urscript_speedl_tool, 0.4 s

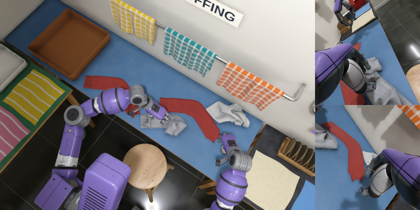R 323 1208 249, 0 100 0, -1 0 100, 30, tips 15 24 124, 21 69 125, 4 69 126, -13 70 122. L 12 1238 391, 1 100 0, -93 1 37, 36, tips 15 -21 124, 21 -72 126, 4 -72 125, -13 -73 122. Base. Camera 2126, 1 93 35, 100 -1 0

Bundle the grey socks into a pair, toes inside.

speedl(in_tool([0.000, 0.000, 0.000, 0.00, 0.00, 0.00]), a=5) # right
rq_move(175) # right
set_thumb([0.000, 0.000, 0.000]) # right
set_index([0.000, 0.000, 0.000]) # right
set_middle([0.000, 0.000, 0.000]) # right
set_ring([0.000, 0.000, 0.000]) # right
speedl(in_tool([-0.016, 0.176, 0.036, -0.02, -0.01, -0.42]), a=5) # left
rq_move(158) # left
set_thumb([0.000, 0.000, 0.000]) # left
set_index([0.000, 0.000, 0.000]) # left
set_middle([0.000, 0.000, 0.000]) # left
set_ring([0.000, 0.000, 0.000]) # left
set_base([0.000, 0.000, 0.000])
